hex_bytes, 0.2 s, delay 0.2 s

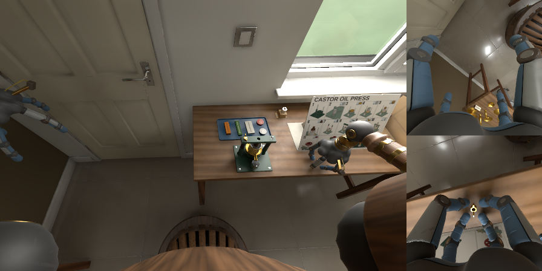R 585 831 367, 0 100 0, -54 0 84, 37, tips 0 -28 179, 28 0 179, 0 28 179, -28 0 179. L -631 539 365, 0 100 0, 100 0 5, 195, tips 0 110 179, 110 0 179, 0 -110 179, -110 0 179. Base. Camera 855, 0 84 54, 100 0 0

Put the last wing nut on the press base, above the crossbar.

800800800800800800D5080082A8047E28007FE8007D57FE81E8007FE800800800800800800000800800800800800800800800800800800800800800800
